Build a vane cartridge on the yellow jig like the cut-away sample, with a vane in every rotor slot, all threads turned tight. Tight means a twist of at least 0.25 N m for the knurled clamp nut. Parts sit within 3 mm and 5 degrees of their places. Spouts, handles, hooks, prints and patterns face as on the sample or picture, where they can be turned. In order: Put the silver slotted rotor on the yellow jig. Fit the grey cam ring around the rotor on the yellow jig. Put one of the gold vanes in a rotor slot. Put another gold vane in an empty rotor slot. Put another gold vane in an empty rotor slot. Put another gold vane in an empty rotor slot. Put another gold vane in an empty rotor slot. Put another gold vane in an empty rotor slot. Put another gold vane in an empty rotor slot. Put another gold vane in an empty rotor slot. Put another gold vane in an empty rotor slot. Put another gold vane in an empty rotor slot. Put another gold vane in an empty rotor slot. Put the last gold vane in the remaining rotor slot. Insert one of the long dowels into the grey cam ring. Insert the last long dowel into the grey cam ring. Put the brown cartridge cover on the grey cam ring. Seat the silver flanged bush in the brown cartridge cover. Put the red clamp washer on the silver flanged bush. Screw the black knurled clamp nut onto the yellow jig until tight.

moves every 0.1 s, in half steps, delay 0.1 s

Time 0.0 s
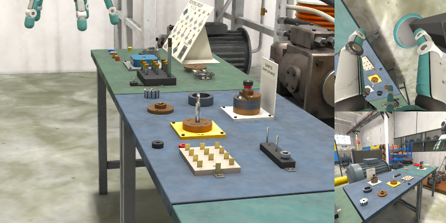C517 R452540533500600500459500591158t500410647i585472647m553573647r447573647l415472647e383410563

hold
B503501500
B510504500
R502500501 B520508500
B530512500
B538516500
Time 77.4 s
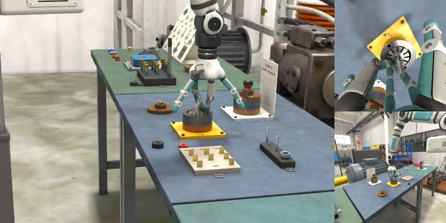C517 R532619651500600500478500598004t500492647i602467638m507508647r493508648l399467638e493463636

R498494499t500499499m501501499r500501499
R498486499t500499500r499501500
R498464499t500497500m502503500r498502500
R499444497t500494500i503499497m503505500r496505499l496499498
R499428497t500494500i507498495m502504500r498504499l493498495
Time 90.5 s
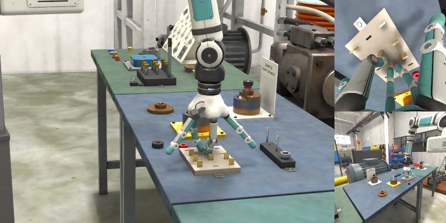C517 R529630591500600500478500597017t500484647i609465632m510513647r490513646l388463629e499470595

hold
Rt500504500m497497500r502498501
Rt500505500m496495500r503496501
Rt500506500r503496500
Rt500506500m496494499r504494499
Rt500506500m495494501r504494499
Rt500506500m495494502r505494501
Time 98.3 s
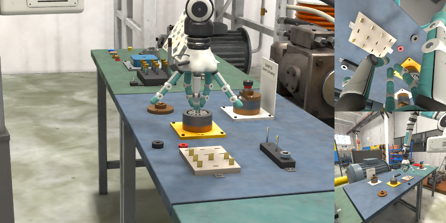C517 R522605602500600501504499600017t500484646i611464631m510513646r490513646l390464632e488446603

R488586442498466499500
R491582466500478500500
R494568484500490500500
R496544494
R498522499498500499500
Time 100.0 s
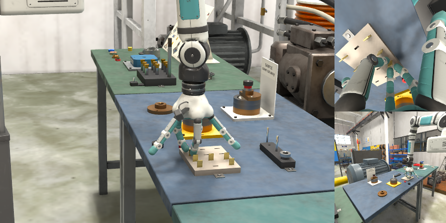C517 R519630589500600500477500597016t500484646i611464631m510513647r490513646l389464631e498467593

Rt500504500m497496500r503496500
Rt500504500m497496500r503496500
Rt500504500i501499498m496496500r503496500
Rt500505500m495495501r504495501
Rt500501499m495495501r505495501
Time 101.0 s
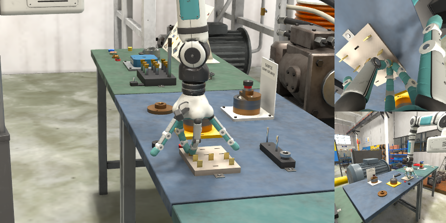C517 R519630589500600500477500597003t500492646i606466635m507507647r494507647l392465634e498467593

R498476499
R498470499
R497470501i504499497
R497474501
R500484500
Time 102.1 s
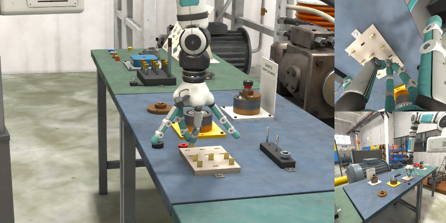C517 R519622589500600500477500597003t500491646i606465635m507507647r493507647l393465634e495460593

R500494511500510500500
R502488529500522500500
R505480548500538500500
R507472564500554500500
R508470576500564500500
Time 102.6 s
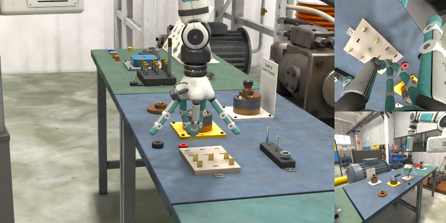C517 R521619597500600500500500600003t500491646i606465635m507507647r493507647l393465634e495458598

R511470581500568500500
R511470581500570500500
R511472581503570499500
R511474581503570499500
R512478582502570501500
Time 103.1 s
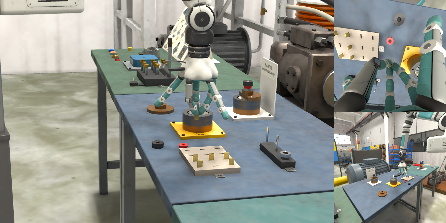C517 R524611619500600500560500580003t500491646i606465635m507507647r493507647l393465634e492452614

R512480582500570500500
R511488579500568500500
R509498574503564499500
R507514555503548499500
R503526532502530501500
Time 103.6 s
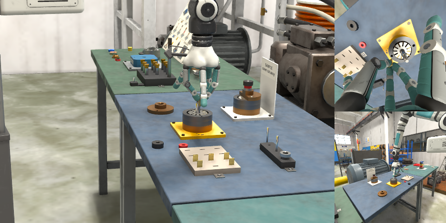C517 R527608641500600500595500530003t500491646i606465635m507507647r493507647l393465634e489451628

R501524513502516501500
R501514503
R499506497
hold
hold
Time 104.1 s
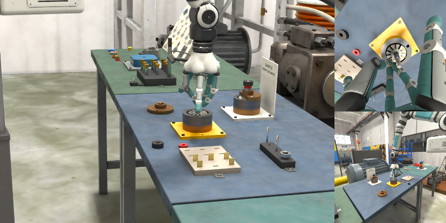C517 R527613644500600500598500520003t500491646i606465635m507507647r493507647l393465634e491456632

hold
hold
hold
R500498496
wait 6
R498506499
R498512499
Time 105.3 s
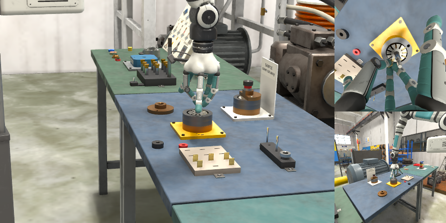C517 R528613643500600500598500520003t500491646i606465635m507507647r493507647l393465634e491456631

R498512499
R500510500
R499512497
R499514497
R499514497
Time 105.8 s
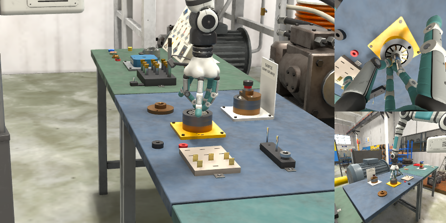C517 R528617644500600500598500520003t500491646i606465635m507507647r493507647l393465634e492459632

R498510499
R498504499
hold
R499498497
hold
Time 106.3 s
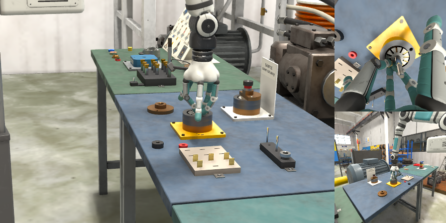C517 R528619644500600500598500520003t500491646i606465635m506507647r493507647l393465634e493461632

Rm498498498r502498498
Rt500501500m499499500r501499500
Rt500499500m500501500r500501500
hold
R498496499t500499500m501501500r500501500
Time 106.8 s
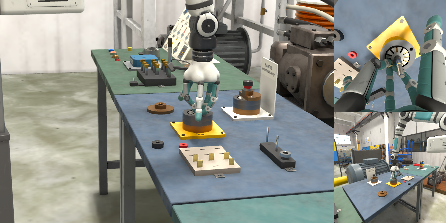C517 R528619644500600500598500520005t500491646i606465635m507508648r493508648l393465634e493461632

R498492499t500499500m501501500r499501500
R499484497t500497500m502502500r498502500
R499464493500502500500t500494500i503499498m503505499r497505499l498499498
R498444484500508500500i504499496m502504499l496499497
R497434462500522500500i505498495l496499496
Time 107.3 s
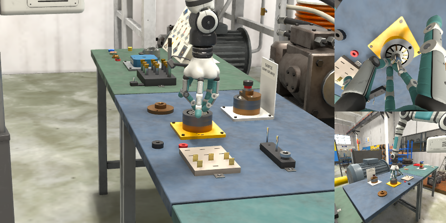C517 R528615643500600500598500519011t500487646i607465635m509510647r491510647l393465634e492458631

R494436434500538500500r500501500l496499496
R494454413500550500500i503499497m500501500l497499497
R494472399500558500500
R494490395500562500500
R494502395499564502500
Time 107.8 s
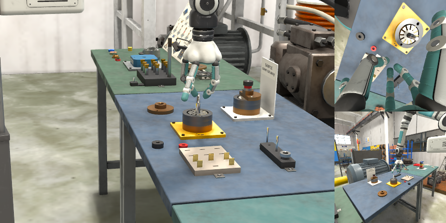C517 R527602625501600500598500482017t500484646i612464630m510513647r490513647l388464630e487445618

R494512395499562502500
R493518396498562499500
R494526399498560499500
R493532401500560500500
R494540404500558500500
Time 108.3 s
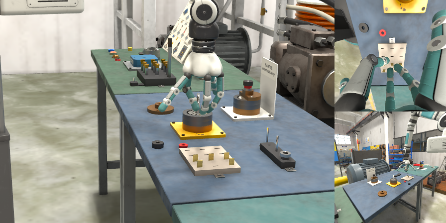C517 R525606597500600500571500430017t500484646i612464629m510513647r490513647l388463630e489448600

R492546407498554499500
R493556416498550499500
R494564428498542499500
R497566453498528499500
R497558477500514500500
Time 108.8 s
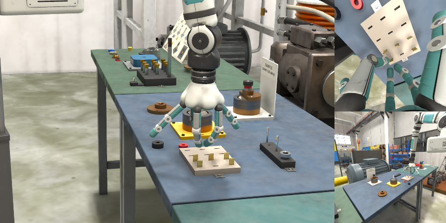C517 R524620573500600500529500404017t500484646i612464629m510513647r490513647l388463630e493461582

R496538494
R496518498
R497504501498500499500
hold
hold
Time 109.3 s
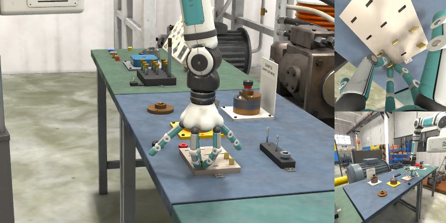C517 R524630569500600500523500403017t500484646i612464629m510513647r490513647l388463630e495470579

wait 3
R497498501
hold
R499498502
hold
R497498501
Rt500501500m499499500r501499500
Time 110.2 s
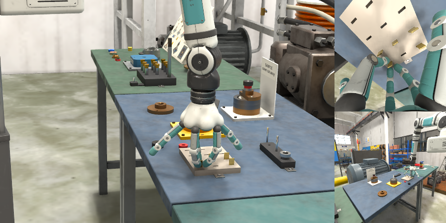C517 R524630570500600500523500403017t500484646i612464629m510513647r490513647l388463630e496470580

Rt500504500m497496500r503496500
hold
Rt500504501m497496500r503496500
Rt500504501m497496500r503496500
Rt500505500m497496500r504496500
Rt500506500m496495501r505494502
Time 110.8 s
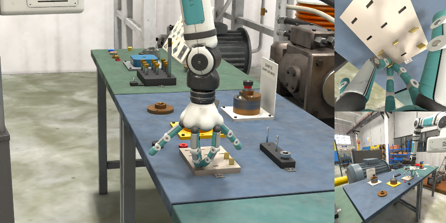C517 R524630570500600500523500403007t500489647i612464629m507509647r493509647l388463630e496470580

Rt500504499m495494501
Rt500504497i498501502m496496496r504496495l502501502
Ri497501503l505502505
Ri496501504l506502505
R497496501i495502504r503498496l505502504
